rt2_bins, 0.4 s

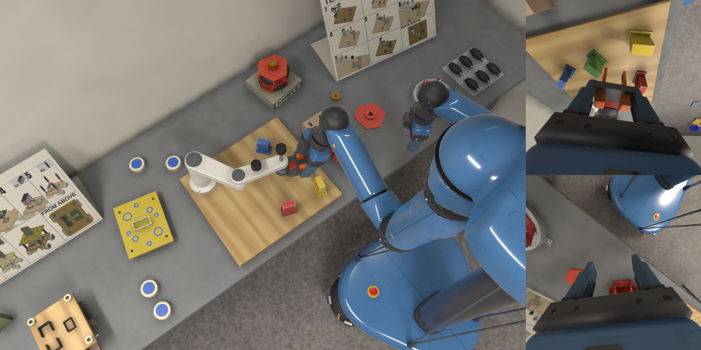R 341 -89 134, 0 0 -100, -75 66 0, 64. L 461 235 150, 13 32 -94, -93 38 0, 62. Base. Camera 4 615 1400, 36 -19 -91, -57 -82 -5

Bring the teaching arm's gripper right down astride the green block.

0 128 128 128 128 128 128 81 142 125 128 128 128 187 115 128 128 128
